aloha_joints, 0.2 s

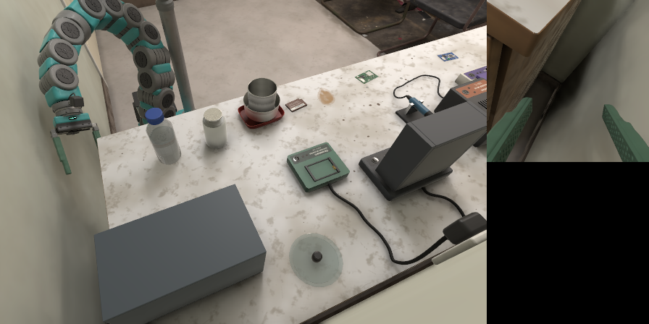R joints 53 -8 20 31 1 14 103, 388 -208 727, 82 -2 -58, 26 -88 40, 80. Torso joints 103. Camera 947 27 1334, -54 21 -81, 38 92 -1
[0.921, -0.143, 0.351, 0.541, 0.017, 0.252, 1.805, 1.00, 0.103]

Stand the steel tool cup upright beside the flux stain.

[0.923, -0.144, 0.352, 0.541, 0.016, 0.252, 1.804, 1.00, 0.103]
